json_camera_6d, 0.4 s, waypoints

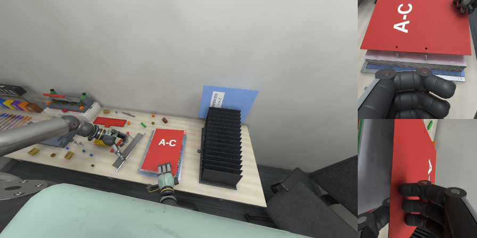R -77 258 671, -16 -44 88, -20 -86 -47, 0, tips 0 -23 145, 23 -12 128, 0 -12 128, -23 -12 128. L -293 146 717, 77 40 50, -10 84 -53, 55, tips 0 94 133, 23 22 98, 0 22 98, -23 22 98. Base. Head 10 50. Camera 797, 0 -64 -77
{"right": {"position": [-0.077, 0.258, 0.671], "rotation": [-0.967, 0.249, -0.048, -0.198, -0.862, -0.466], "gripper": 0.000, "thumb": [0.000, -0.023, 0.145], "index": [0.023, -0.012, 0.128], "middle": [0.000, -0.012, 0.128], "ring": [-0.023, -0.012, 0.128]}, "left": {"position": [-0.293, 0.146, 0.717], "rotation": [0.631, -0.358, -0.688, -0.098, 0.843, -0.529], "gripper": 0.055, "thumb": [0.000, 0.094, 0.133], "index": [0.023, 0.022, 0.098], "middle": [0.000, 0.022, 0.098], "ring": [-0.023, 0.022, 0.098]}, "base": [0.000, 0.000, 0.000], "head": [0.176, 0.872]}

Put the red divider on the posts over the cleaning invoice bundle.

{"right": {"position": [-0.091, 0.259, 0.676], "rotation": [-0.965, 0.255, -0.054, -0.202, -0.861, -0.467], "gripper": 0.000, "thumb": [0.000, 0.008, 0.129], "index": [0.023, -0.019, 0.125], "middle": [0.000, -0.019, 0.122], "ring": [-0.023, -0.019, 0.124]}, "left": {"position": [-0.293, 0.146, 0.717], "rotation": [0.631, -0.358, -0.688, -0.098, 0.843, -0.529], "gripper": 0.054, "thumb": [0.000, 0.094, 0.133], "index": [0.023, 0.022, 0.098], "middle": [0.000, 0.022, 0.098], "ring": [-0.023, 0.022, 0.098]}, "base": [0.000, 0.000, 0.000], "head": [0.176, 0.872]}
